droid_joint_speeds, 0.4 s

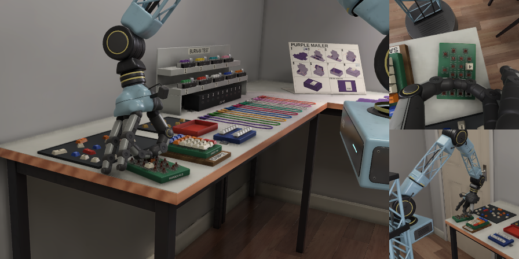R joints 26 42 23 108 -8 53 -59, 599 -35 25, -33 19 -93, 51 86 0, 0, tips 0 -11 156, 30 108 170, 0 7 158, -30 108 170. Torso joints 454. Camera 286 900 340, 21 -95 -24, -97 -23 4

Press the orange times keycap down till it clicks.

[0.02, -0.06, 0.01, 0.01, 0.05, 0.02, 0.04, 1.00, 0.000, -0.019, 0.005, 0.000, 0.019, -0.012, 0.000, 0.027, 0.008, 0.000, 0.017, -0.013, 0.000]
